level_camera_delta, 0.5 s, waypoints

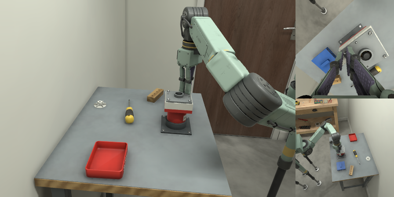R 157 335 807, 0 100 0, -69 0 -73, 8. Base. Camera 473, 2 43 90, 100 -4 0

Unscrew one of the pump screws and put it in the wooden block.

R498499491499361500498 B500500500
